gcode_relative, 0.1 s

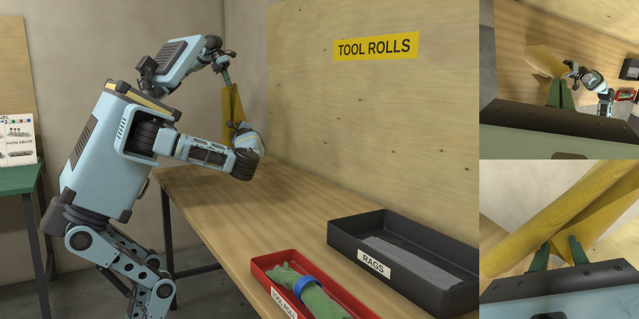R 564 123 205, 18 98 4, 44 -12 89, 38. L 550 155 420, 21 -34 -92, -13 -94 32, 2. Base. Camera -194 -1521 501, 41 88 -24, 90 -43 -2

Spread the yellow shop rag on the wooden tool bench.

T1 G91 G1 X0.1 Y0.9 Z-0.4
T2 G91 G1 X0.0 Y0.0 Z0.0 A0.0 B0.0 C0.0 S0.5
